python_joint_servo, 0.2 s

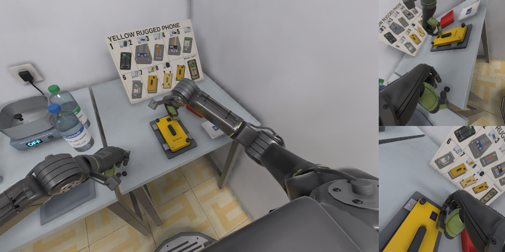R joints 43 25 -38 92 26 -80 30, 585 -156 26, 0 0 -100, 100 9 0, 2, tips 17 34 106, 18 57 108, 6 45 63, -10 42 56, -22 42 51. L joints 48 44 -66 124 41 -69 36, 411 77 22, 1 -1 -100, -78 62 -1, 14, tips 17 -27 107, 17 -68 108, 6 -43 74, -10 -40 66, -21 -39 59. Torso joints 362. Base. Head -23 49. Camera 95 -31 537, 60 -26 -76, -39 -92 0
right.servo_j([0.754, 0.428, -0.660, 1.598, 0.458, -1.397, 0.530])
right.gripper.move(0.002)
right.move_thumb(0.017, 0.034, 0.106)
right.move_index(0.018, 0.057, 0.108)
right.move_middle(0.006, 0.045, 0.063)
right.move_ring(-0.010, 0.042, 0.056)
right.move_little(-0.022, 0.042, 0.051)
left.servo_j([0.846, 0.761, -1.153, 2.170, 0.709, -1.200, 0.620])
left.gripper.move(0.014)
left.move_thumb(0.017, -0.027, 0.107)
left.move_index(0.017, -0.068, 0.108)
left.move_middle(0.006, -0.043, 0.074)
left.move_ring(-0.010, -0.040, 0.066)
left.move_little(-0.021, -0.039, 0.059)
torso.move(0.362)
base.move(0.000, 0.000, 0.000)
head.move(-0.403, 0.854)

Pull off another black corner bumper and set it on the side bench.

right.servo_j([0.766, 0.428, -0.655, 1.603, 0.464, -1.412, 0.530])
right.gripper.move(0.000)
right.move_thumb(0.020, 0.051, 0.097)
right.move_index(0.022, 0.041, 0.098)
left.move_thumb(0.017, -0.026, 0.106)
left.move_index(0.018, -0.068, 0.107)
left.move_ring(-0.010, -0.041, 0.065)
